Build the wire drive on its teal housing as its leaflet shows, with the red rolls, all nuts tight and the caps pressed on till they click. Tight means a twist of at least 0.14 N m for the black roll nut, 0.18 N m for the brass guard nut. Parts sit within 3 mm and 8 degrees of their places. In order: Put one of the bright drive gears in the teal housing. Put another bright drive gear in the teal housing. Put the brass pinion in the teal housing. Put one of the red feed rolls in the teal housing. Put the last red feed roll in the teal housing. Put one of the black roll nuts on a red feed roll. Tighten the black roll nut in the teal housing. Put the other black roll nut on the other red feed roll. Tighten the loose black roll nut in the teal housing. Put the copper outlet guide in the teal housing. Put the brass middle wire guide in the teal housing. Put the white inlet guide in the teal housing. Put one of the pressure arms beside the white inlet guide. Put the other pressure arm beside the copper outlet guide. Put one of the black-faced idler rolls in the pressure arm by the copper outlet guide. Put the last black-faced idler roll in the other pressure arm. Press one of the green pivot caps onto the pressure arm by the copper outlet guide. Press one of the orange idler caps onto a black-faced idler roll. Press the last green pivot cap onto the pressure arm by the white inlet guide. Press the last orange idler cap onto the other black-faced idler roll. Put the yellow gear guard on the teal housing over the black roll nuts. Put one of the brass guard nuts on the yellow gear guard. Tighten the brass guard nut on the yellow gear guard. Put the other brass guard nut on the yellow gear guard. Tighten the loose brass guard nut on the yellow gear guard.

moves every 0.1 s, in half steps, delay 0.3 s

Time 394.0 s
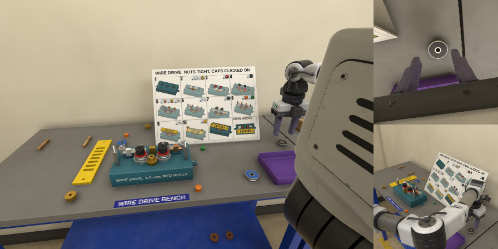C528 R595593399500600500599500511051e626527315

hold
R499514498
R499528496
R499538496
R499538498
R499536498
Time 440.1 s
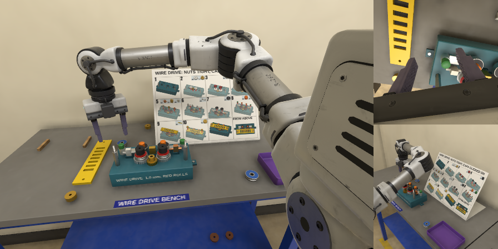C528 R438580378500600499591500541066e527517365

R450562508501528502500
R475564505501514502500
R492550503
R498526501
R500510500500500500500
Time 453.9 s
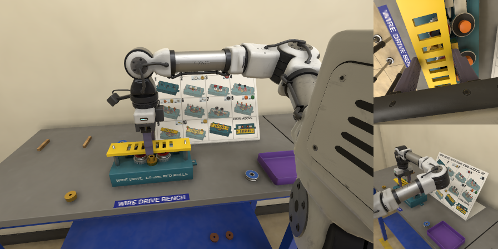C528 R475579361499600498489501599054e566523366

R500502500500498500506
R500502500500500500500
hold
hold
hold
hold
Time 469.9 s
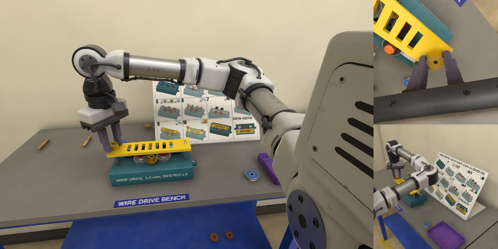C528 R450577359500600500450500414026e538533370

R500500500500548500500
R500500500500578500500
R500500500500600500500
R500500500500610500500
R500500500500612500500
R500500500501614502500
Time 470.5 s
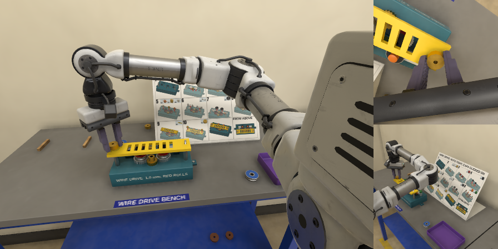C528 R450577359500600500420500440026e538531370

R500500500501614502500
R500500500501614502500
R500500500501614502500
R500500500501612502500
R500500500501612502500
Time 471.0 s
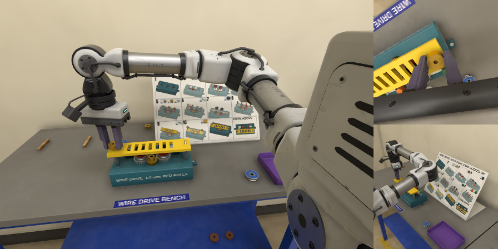C528 R450577359500600500406500535026e539526369

R498500501501614502500
R498500501501614502500
R498500501501614502500
R498500501503614501500
R498500501503612501500e502494499
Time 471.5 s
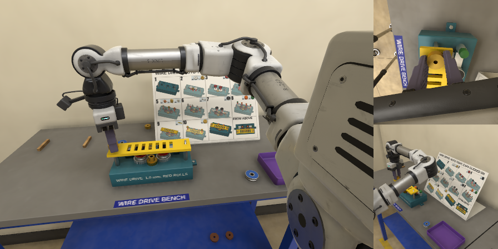C528 R450577358501600499480501598026e540519367

R498500501503612501500e502508503
R499500503503614501500
R499500503503614501500e502496499
R499500503503614501500e501504502
R499500503503614501500
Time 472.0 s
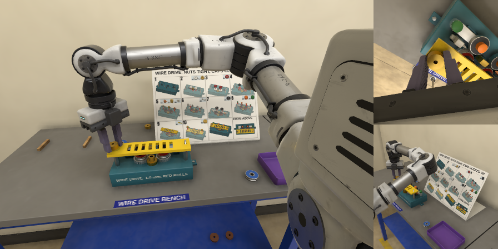C528 R450577358500600499571501570026e540516366

R499498503503614501500e499496498
R499498503503612501500e498504501
R499498503501612502500
R499498503501610502500
R501498502501592502500
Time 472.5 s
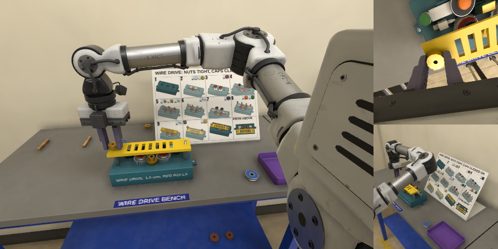C528 R450577358500600500597500477026e540517367

R501498502501568502515
R501498502500536500508
R501498502502514499500
hold
hold
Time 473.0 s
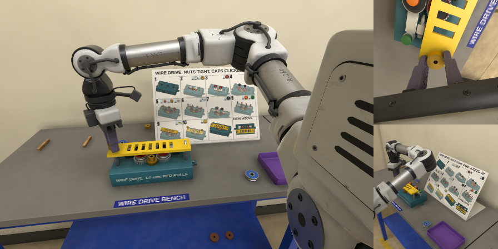C528 R450577358500600499552499415026e540512365

hold
R500500500500496500500
R500500500500476500500
R500500500500452500500
R500500500500424500500
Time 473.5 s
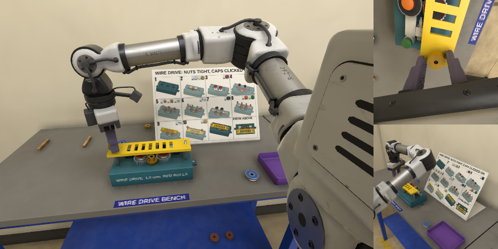C528 R450577358501600500551500414034e540512365

R500502500500402500500e502534513
R500502500500390500500
R500500500499386498500
R500500500499386498500
R498500501500386500500
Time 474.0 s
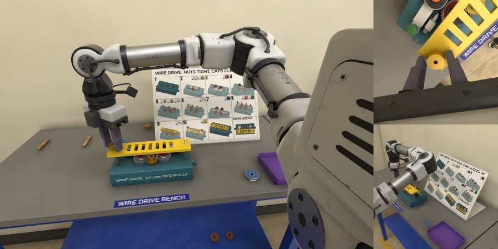C528 R450577358500600500594500466034e540518367

R500500500500386500500
R500500500500386500500
R500502500500388500500
R500500500500388500500
R500500500502386499500e496526505
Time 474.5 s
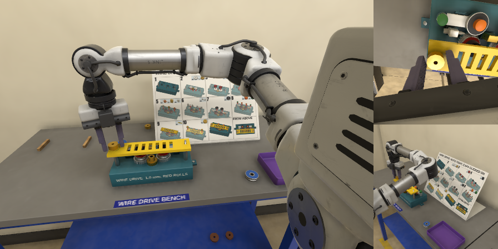C528 R450577359500600500578500562034e539524369

R499500498502386499500
R499500498499386498500
R500500500499388498500
R500500500500388500500
R500500500500386500500
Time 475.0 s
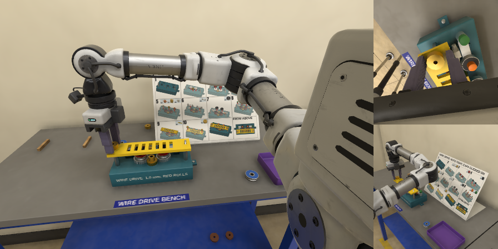C528 R450577359500600500490500599034e539530370

R500500500500386500500
R500500500499386498500e499492498
R500500500501386497500
R500500500502388499500
R499500498500388500500
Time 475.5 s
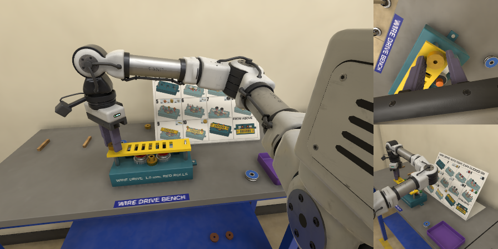C528 R450577359500600500410500544034e538532370

R500500500499386498500
R500500500499386498500e503484498
R500500500500390500500
R501500502500410500500
R500500500500434500500
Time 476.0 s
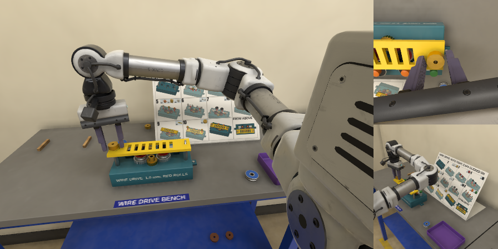C528 R450577358500600500415500448034e538533370

R500500500500464500500
R500500500500486500500
hold
R500500500500500500466
hold
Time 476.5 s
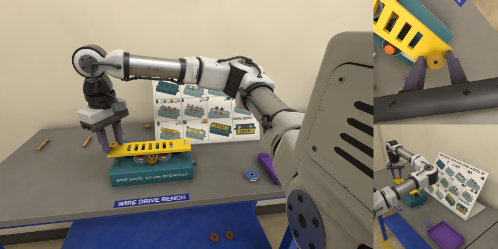C528 R450577359500600500451500413034e538533370

hold
hold
hold
hold
hold
hold
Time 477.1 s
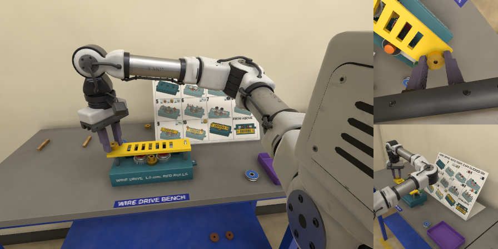C528 R450577359500600500451500413027e538533370

R500500500500522500500
R500500500500548500500
R500500500500578500500
R500500500500600500500
R500500500500612500500
R500500500500614500500
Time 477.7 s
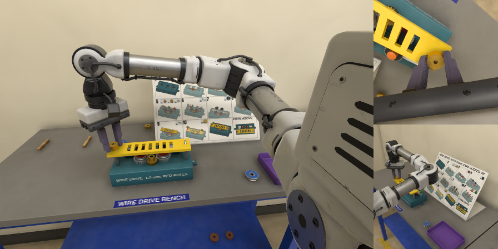C528 R450577359500600500427500432026e538531370

R500500500500614500500
R500500500501614502500
R500500500501612502500
R500500500501612502500
R500500500501614502500
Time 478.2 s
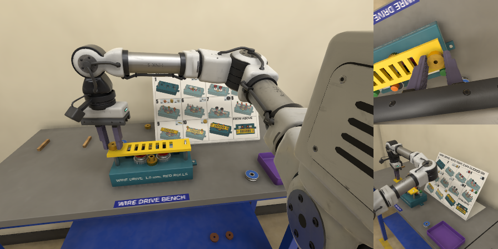C528 R450577358500600500403500525026e539526369

R500500500501614502500
R500500500501614502500
R498500501501614502500
R499500503501614502500
R499500503503614501500e502494499
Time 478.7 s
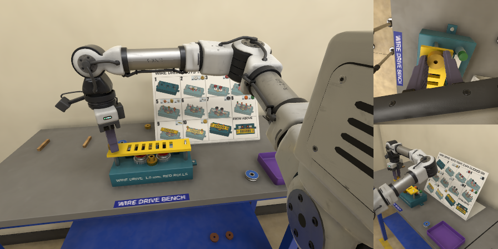C528 R450577358500600499469501595026e540519367

R499500503503612501500
R498500501503612501500e502496499
R498500501503614501500e501506502
R499500503503614501500
R501500502503614501500e501492497
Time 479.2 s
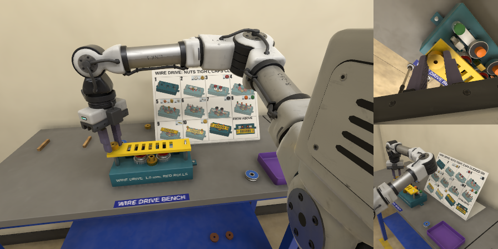C528 R450577358500600499564501577026e540516366

R501500502503614501500e501504502
R499500503500614500500
R499500503500614500500e499494498
R499500503501614502500e498504501
R501500502501610502500
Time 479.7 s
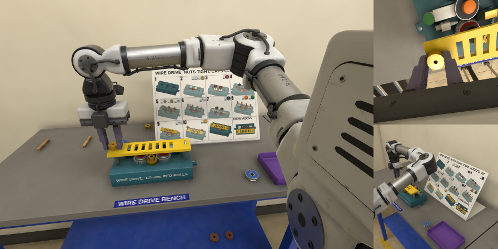C528 R450577358500600500599500487026e540517367

R501500502501590502500
R501500502500566500514e499486496
R501500502500538500508
hold
hold
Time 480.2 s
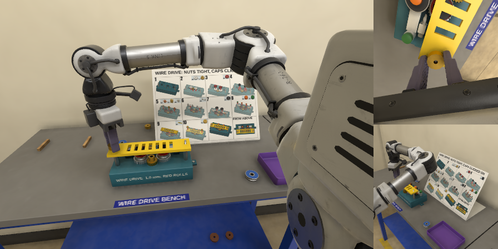C528 R450577358500600499556499417026e540515366

R500498500500494500500
R499498498502470499500
R499500498502440499500
R499502498500410500500
R500502500500392500500
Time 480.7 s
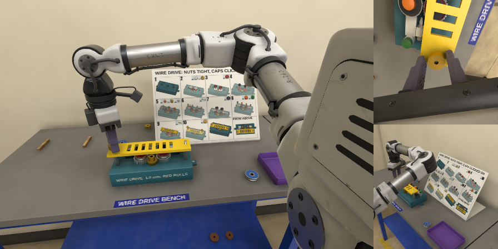C528 R450577359500600500557500418034e540515366

R501500502500384500500
R500500500500382500500e497534509
R500500500499382498500
R498500501499382498500
R500500500500384500500
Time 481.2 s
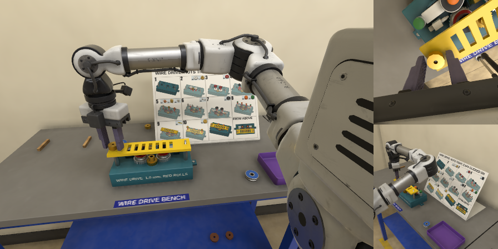C528 R450577359500600500600500495034e540521368

R499500498500384500500
R500500500502382499500
R500500500500382500500
R500500500500382500500
R500500500500382500500e498524504
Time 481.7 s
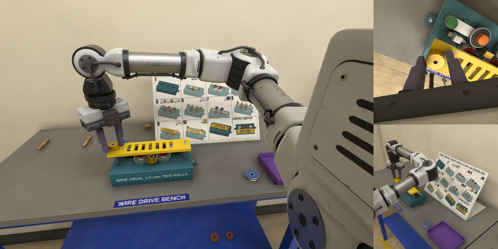C528 R450577359500600500554500584034e539527369

R500500500500382500500
R499500498499384498500
R500500500502384499500
R500500500502382499500e502490499
R500502500499382498500
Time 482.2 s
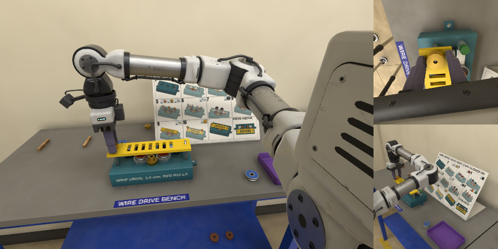C528 R450577359500600500455500589034e538533370

R500500500499382498500
R500500500500382500500
R500500500500386500500e500502500
R500500500499400498500e503482498
R500500500500420500500
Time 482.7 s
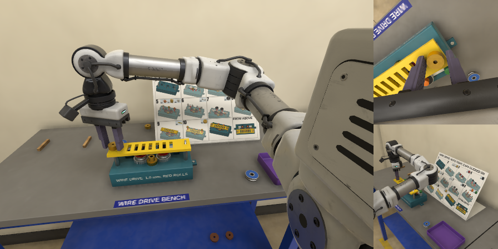C528 R450577359500600500400500506034e538533370

R500500500500452500500
hold
hold
R500500500500500500466
hold
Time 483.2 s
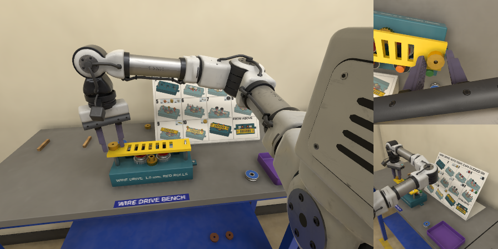C528 R450577359500600500414500450034e538532370

hold
hold
hold
hold
hold
hold
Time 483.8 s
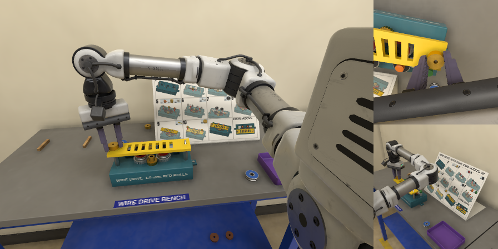C528 R450577359500600500414500449026e538532370

R500500500500524500500
R500500500500550500500
R500500500500580500500
R500500500500600500500
R500500500500612500500
R500500500501616502500
R500500500501616502500
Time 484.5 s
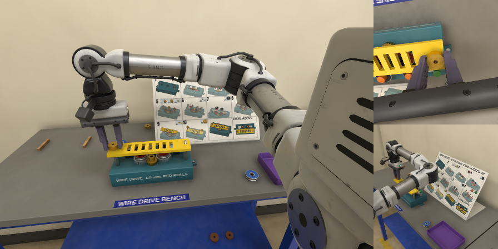C528 R450577359500600500400500498026e539529370

R500500500501616502500
R500500500501616502500
R498500501501616502500
R498498501501616502500
R498498501501616502500
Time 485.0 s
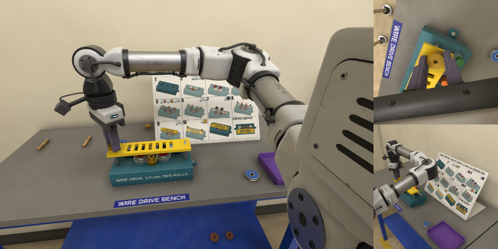C528 R450577358500600499447501585026e539523369

R498498501503616501500
R498498501503616501500e501482494
R498498501503616501500e499496498
R499498503503616501500
R499498503503616501500e499496498
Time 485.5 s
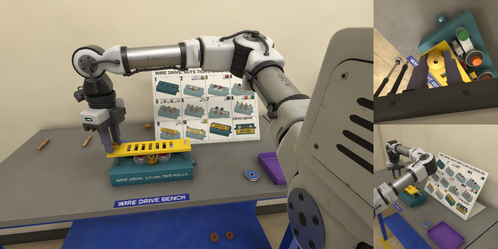C528 R450577358500600499545501589026e540517367

R499498503503616501500e500502500
R499498503501616502500
R499498503501614502500e498504501
R501498502500596500500e498510504
R500498500500572500500
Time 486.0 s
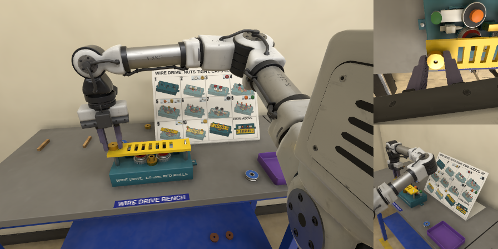C528 R450577358500600500600500509026e540516366

R500500500500540500500
R499500498500516500500
hold
hold
R499500498500502500515
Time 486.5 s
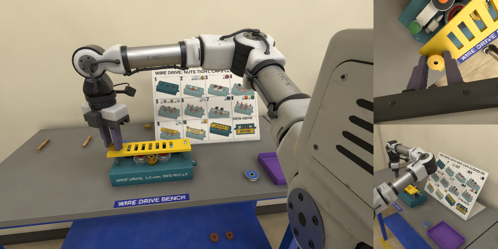C528 R450577359500600500591500458026e540517367

R499500498500502500508
hold
hold
hold
hold
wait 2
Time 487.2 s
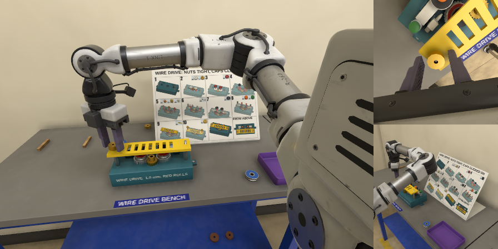C528 R450577358500600500590500457034e540516367

R501478502500498500500
R500460507500492500506
R501458526497472502500
R503474547492448503500
R505498562491432501500
R504514567490426500500
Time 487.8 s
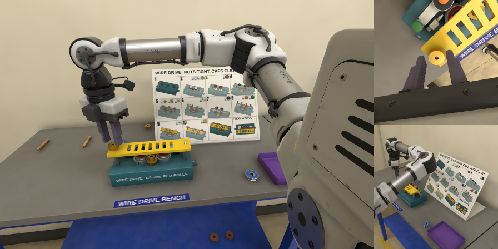C528 R450571361499600499594500465034e540515366

R504524567489424498500
R505526569491422497500
R507526570491422497500
R507524570492422496500
R509524571492422496500e463512499
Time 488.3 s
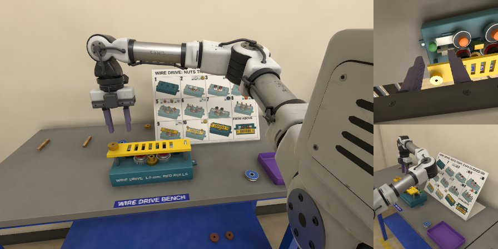C528 R452574377503599490596500528040e538524369

R508524572493422493500e458500492
R509522574494422492500
R507522575496422491500
R507522575499422491500
R507524575500422490500
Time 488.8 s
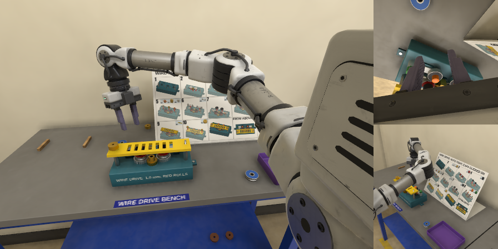C528 R454580396516598488556501583040e527528368

R508524576500422490500
R507524578502422489500
R505522579504422488500
R503522580505422489500
R502522578506424491500
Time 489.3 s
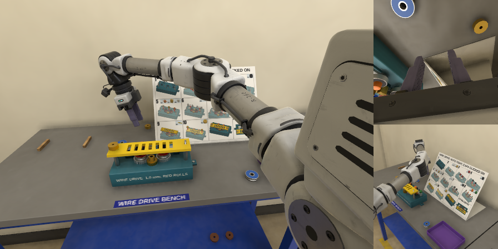C528 R456587415528596502491501600040e516531366

R502520574506430491500
R500516558507444493500
R499512542505458497500
R498506523503476498500
hold
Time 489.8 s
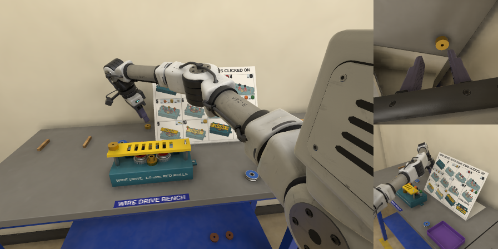C528 R457592433528593523435501576040e512534365

hold
hold
R503512498
R508528497
R508538497
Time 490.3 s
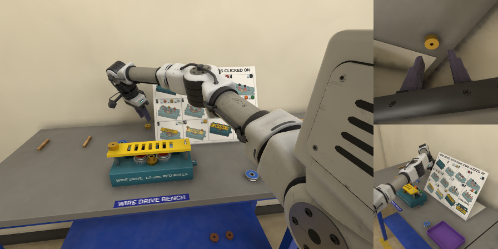C528 R457593436526593527427501569040e513535365

R502538499
R500536500
R500534500
R500520500
hold
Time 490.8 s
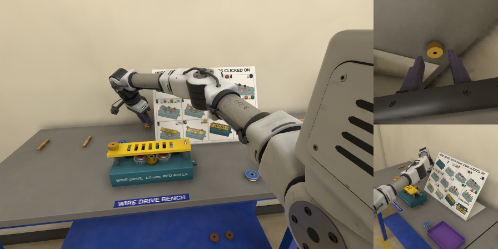C528 R458601436526593527428500569040e515538366

R500500500
hold
R500500500501500502460
R500500500
R500500500500500500500
R500500500
